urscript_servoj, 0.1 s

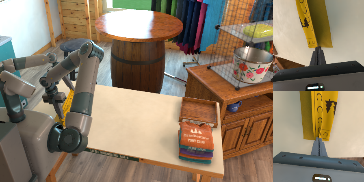R joints 131 0 -119 118 -57 61 95, 412 18 59, 0 -17 -99, -1 -99 17, 2. L joints 99 31 -95 81 -63 69 -135, 699 77 72, 0 -48 -88, 1 88 -48, 2. Torso joints 527. Base. Camera -654 -675 1045, 82 17 -55, 22 -97 2
servoj([2.2865, 0.0077, -2.0700, 2.0560, -1.0020, 1.0718, 1.6594]) # right
rq_move(251) # right
servoj([1.7194, 0.5437, -1.6636, 1.4077, -1.1021, 1.2016, -2.3540]) # left
rq_move(251) # left
set_torso([0.527])
set_base([0.000, 0.000, 0.0000])

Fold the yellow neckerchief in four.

servoj([2.2651, -0.0227, -2.0814, 2.0423, -1.0187, 1.0526, 1.6776]) # right
rq_move(250) # right
servoj([1.6706, 0.5858, -1.6461, 1.4175, -1.0923, 1.1699, -2.4021]) # left
rq_move(255) # left
set_base([0.000, 0.000, 0.0001])
